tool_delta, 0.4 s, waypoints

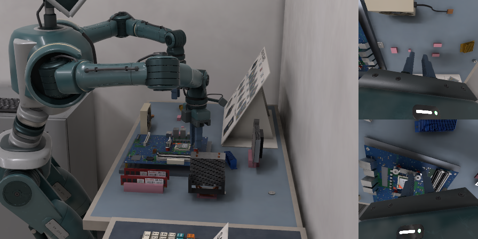R 55 645 1620, 0 100 0, 39 0 -92, 22. L -11 583 1942, 0 100 1, 32 -1 95, 21. Base. Camera 708, 0 33 94, 100 0 0

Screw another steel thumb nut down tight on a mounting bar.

R500500500500500430500 L500500500 B500500500
